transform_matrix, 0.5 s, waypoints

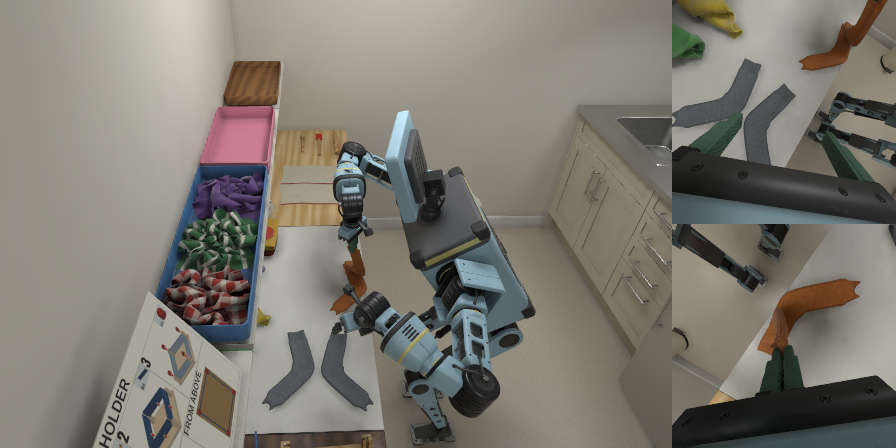R 371 -108 167, -6 -4 -100, 65 76 -7, 4. L 401 290 211, 17 -47 -86, -94 -35 1, 110. Base. Camera 518 1239 1348, -5 -78 -62, -100 5 2
right matrix: -0.759 0.648 -0.062 0.371 0.651 0.758 -0.038 -0.108 0.022 -0.070 -0.997 0.167; gripper: 0.004
left matrix: 0.303 -0.938 0.168 0.401 -0.809 -0.346 -0.475 0.290 0.503 0.008 -0.864 0.211; gripper: 0.110
base: 0.000 0.000 0.000

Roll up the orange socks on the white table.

right matrix: -0.760 0.647 -0.064 0.376 0.650 0.759 -0.040 -0.097 0.023 -0.071 -0.997 0.157; gripper: 0.001
left matrix: 0.303 -0.938 0.167 0.401 -0.809 -0.346 -0.475 0.290 0.504 0.009 -0.864 0.211
base: 0.000 -0.001 0.000
